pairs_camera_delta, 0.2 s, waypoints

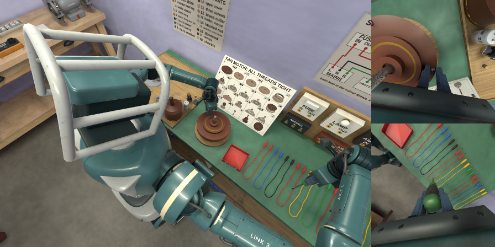R 459 201 629, 3 52 85, 94 -31 16, 29. L 130 -72 1017, 3 52 85, -26 -82 51, 17. Base. Camera 928, -3 -52 -85

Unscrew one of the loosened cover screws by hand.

R: position x=+0 y=+0 z=+0 grip=-28 | L: position x=+0 y=+0 z=+0 rotation rx=-0.7 ry=-12.2 rz=-20.1 grip=-10 | base forward=+0 left=+0 turn_left=+0.0
